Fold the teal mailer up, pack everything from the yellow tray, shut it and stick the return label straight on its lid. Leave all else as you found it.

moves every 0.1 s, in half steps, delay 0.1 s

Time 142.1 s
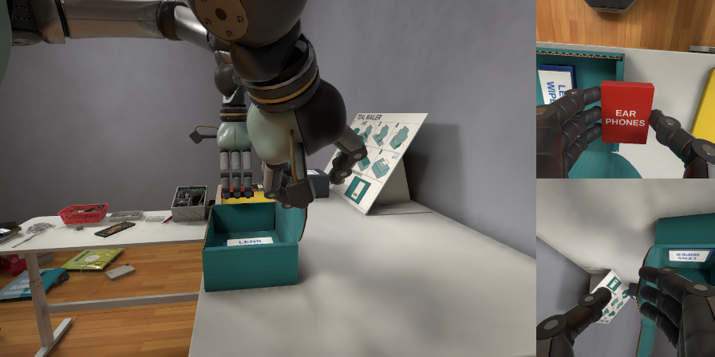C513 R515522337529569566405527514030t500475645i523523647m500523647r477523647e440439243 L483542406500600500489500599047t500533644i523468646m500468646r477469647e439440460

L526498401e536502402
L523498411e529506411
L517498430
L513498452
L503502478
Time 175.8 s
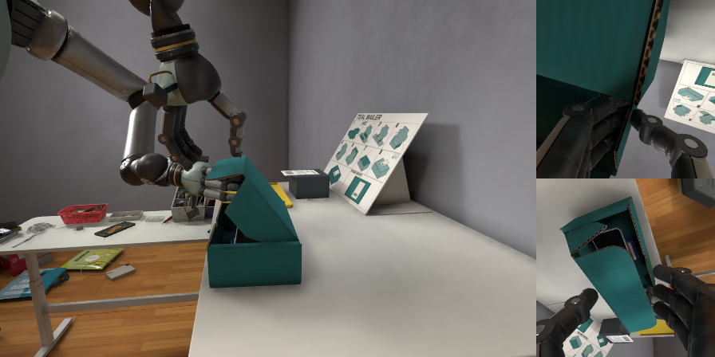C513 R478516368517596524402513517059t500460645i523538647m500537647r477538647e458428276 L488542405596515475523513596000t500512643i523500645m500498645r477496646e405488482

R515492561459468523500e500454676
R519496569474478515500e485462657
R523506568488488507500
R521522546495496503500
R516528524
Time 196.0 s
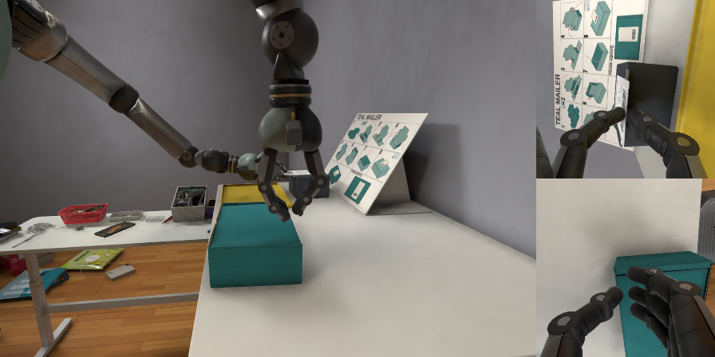C513 R509536356501600500400501494005t500488645i523511647m500511646r477511647e463434303 L511550485598517492483598498000t500509645i523398630m500493648r477398629e383487493

L489458496t500488493i500506505m500519489r500506505
L481444494i500508506r500506505
L471434487t500488494i500506504r500507506
L461434476500502500500i500504503m500518491r500505503
L461454450m500517491r500504503
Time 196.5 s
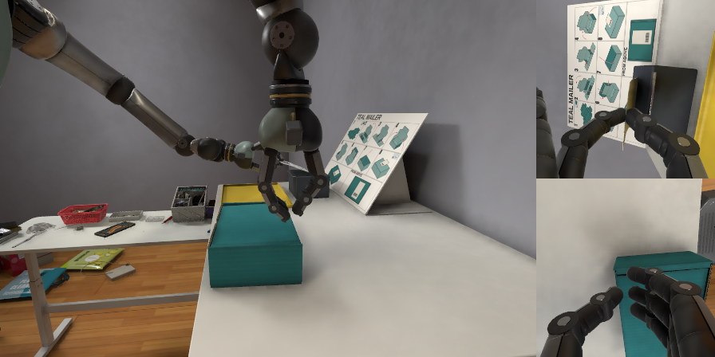C513 R509536356501600500400501494005t500488645i523511647m500511646r477511647e463434303 L508538484598517492483598497000t500508644i523410639m500495646r477407637e377479499

L466472427i500499499r500504502
L471488416500502500500r500505503e500500500
L474494413r500503502e507508496
L477496411501502498500i500503502r500504502
L475498411i500505503
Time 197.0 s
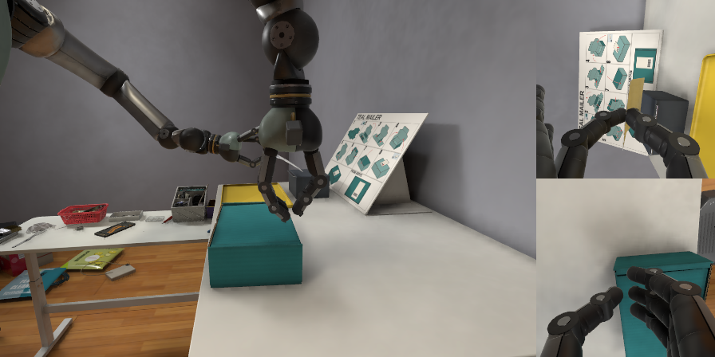C513 R509537356500600500400500494005t500488645i523511647m500511646r477511647e463435303 L499531466598517491482598498000t500508644i523411640m500495646r477413641e373474501

L473496412500502500500
L472496414500502500500i500502501r500503501
L475496413i500501500r500503502
L475498413500502500500i500501500r500504502
L475496413i500502501e521538479
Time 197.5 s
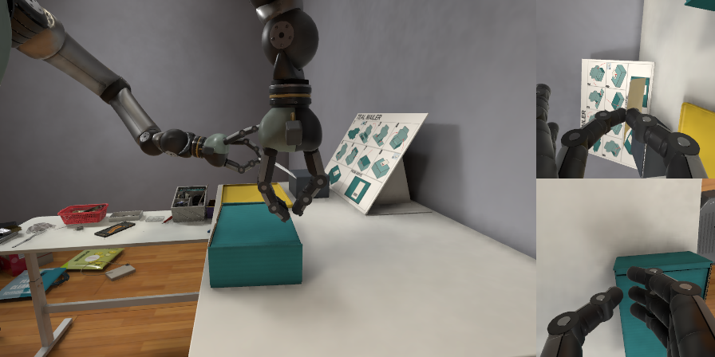C513 R509536356501600500400501494005t500488645i523511647m500511646r477511647e463435303 L492531443598517490482598498000t500508644i523416643m500495646r477418644e375482498

L475496413501502498500i500503502r500501500
L475496411501502498500i500504502r500501500
L475496413i500502501r500501500
L475496413
L475498413500502500500
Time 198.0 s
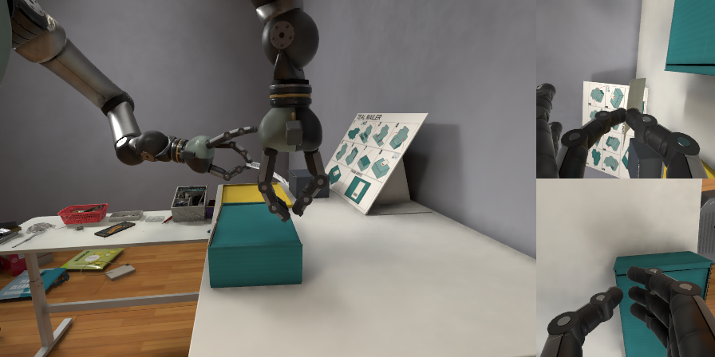C513 R509536356501600500400501494005t500488645i523511647m500511646r477511647e463435303 L486530420598517488483598498000t500508644i523420645m500495646r477422645e379494490

L479498412e524554449
L483502411e527556439
L490506409e526558430
L495512408500502500500e525556426
L500514412e523550425
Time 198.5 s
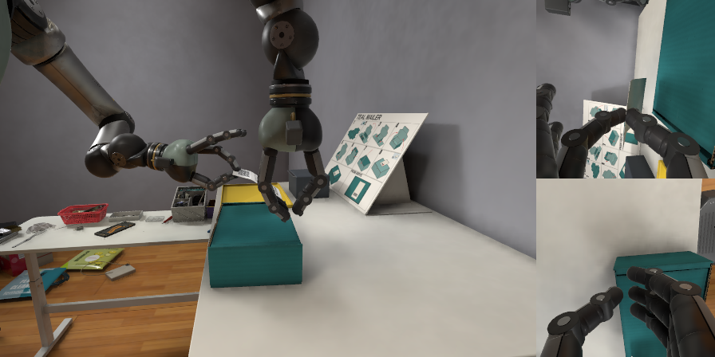C513 R509536356501600500400501494005t500488645i523511647m500511646r477511647e463434303 L481530397598517487483598499000t500508644i523420645m500495646r477422645e385510475

L502514419e520544427
L502512434e518532441
L501508450
L500502473
hold
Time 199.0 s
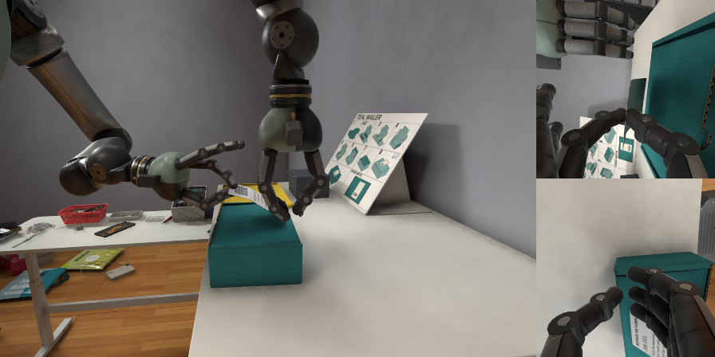C513 R509537355501600500400501494005t500488645i523511647m500511646r477511647e463435303 L482534377598517486483598499000t500508644i523420645m500495646r477422645e389521457

L498498501500502500500
hold
hold
R491498529 L499506498501500504500
R486500559 L501514496500502508500
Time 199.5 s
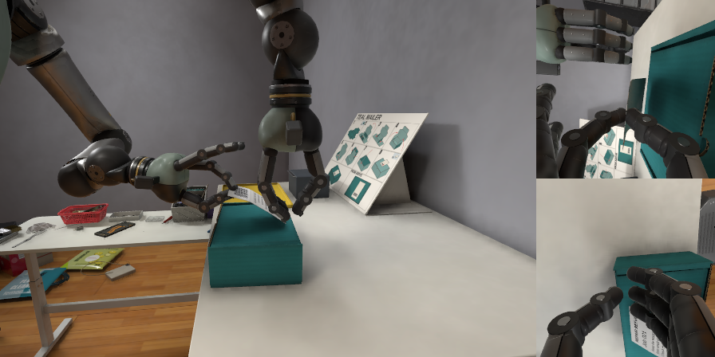C513 R509537356501600500400501494005t500488645i523511647m500511646r477511647e463435303 L482534376597517485483598499000t500508644i523420645m500495646r477422645e389521457

R483506570 L499520498500502508500
R483510568500500500500 L494522500500500508500
R484520554 L492522500500500508500
R485526535 L494520498
R487526521 L497514497499500502500
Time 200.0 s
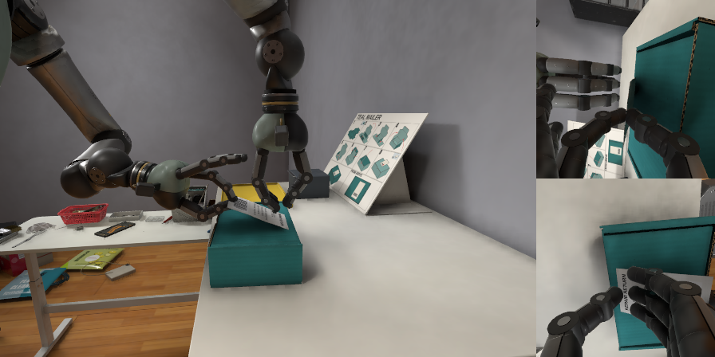C513 R506538371500600500400500494005t500488645i523511647m500511646r477511647e462438317 L482539376596524485476597499000t500508644i523420645m500495646r477422645e389521457

R490524512
R494526506
R498528501
R499526498
R499518498
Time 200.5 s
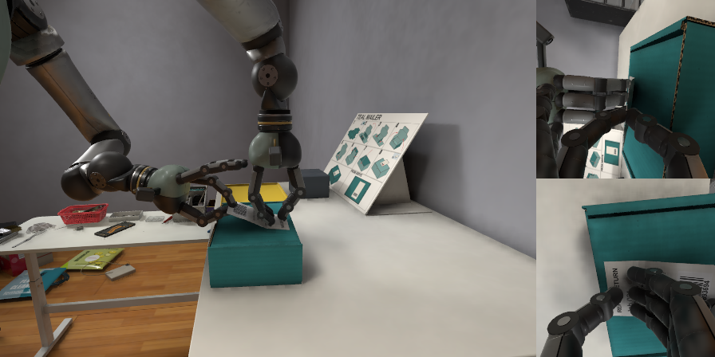C513 R504547376500600500400500494005t500488645i523511647m500511646r477511647e462444321 L482542376596525485474597498000t500508644i523420645m500495646r477422645e388521457

R497518497
R497518497499500502500t500498501 Lt500488494i500501500m500516492
hold
Rt500497502
Lt500491496i500501500m500512494
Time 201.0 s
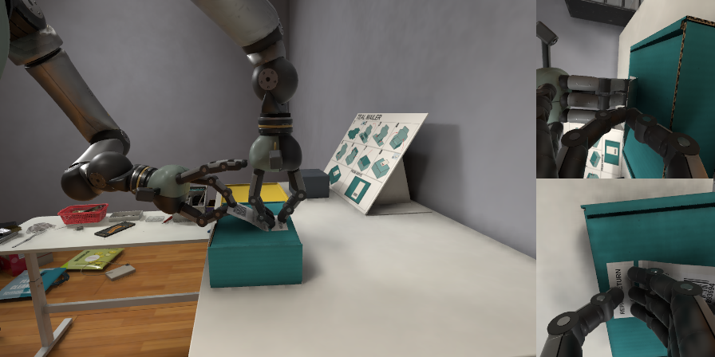C513 R504547376501600500400501494004t500489644i523511646m500511646r477511647e462444322 L482542376596525485474597498000t500508644i523421645m500495646r477422645e389521457

Rr500499500 Lt500497499i500500501m500504498
Rt500496502 Lt500501500i500499500m500499500
R497520497 L499496498
Lm500501500
Rt500495503 L501494498m500501500
Ri500499501 L498494499499500502500t500501500m500498500
